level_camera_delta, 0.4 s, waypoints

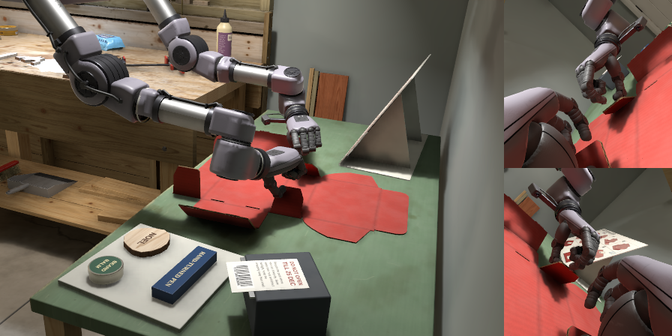R 111 471 1020, 45 84 31, 51 -53 68, 16, tips 15 25 109, 23 69 110, 5 43 75, -11 40 67, -27 37 60. L 149 470 1138, 17 83 -52, 0 53 85, 15, tips 15 -26 108, 23 -68 109, 5 -43 75, -11 -40 66, -27 -38 60. Base. Camera 515, 2 39 92, 100 -5 0

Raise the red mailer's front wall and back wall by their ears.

R476451432472502503511t501492500i501507500m500500500r500500499l500500500 L522452569524498486512t500508501i501493500m500500500r500500500l500500499 B500500500
